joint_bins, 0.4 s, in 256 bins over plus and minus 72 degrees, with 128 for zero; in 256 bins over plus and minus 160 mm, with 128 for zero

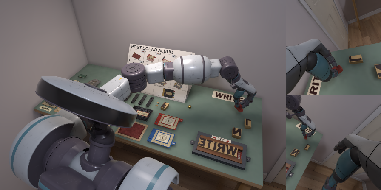R joints 80 87 -7 109 -93 91 -161, 605 -558 300, 0 0 -100, 100 0 0, 119, tips 21 -14 152, 30 130 154, 6 130 155. L joints 128 -4 -88 59 87 -57 6, 847 -339 74, -2 2 -100, -53 85 3, 6, tips 22 -44 153, 29 -72 154, 6 -70 155. Torso joints 272. Camera -74 -317 817, 65 42 -64, 50 -86 -6

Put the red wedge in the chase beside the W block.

128 128 128 128 128 128 128 255 128 128 128 128 128 128 128 128 128 129 132 130 146 132 127 130 0 128 128 128 128 128 128 128 128 128 128
